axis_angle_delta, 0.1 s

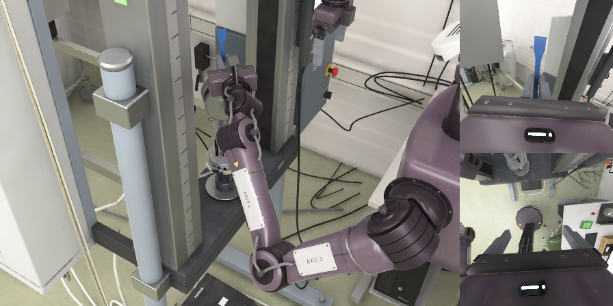R 409 -172 537, 0 0 -100, 0 -100 0, 110. L 645 -80 470, 71 -70 -5, -71 -71 0, 10. Camera -16 927 1287, 39 -61 -69, -84 -54 0

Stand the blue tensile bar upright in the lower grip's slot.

right position: 0.0 0.0 0.0; rotation: -0.22 -0.97 -0.07 0.1
left position: 0.0 0.0 -0.6; gripper: 0.0
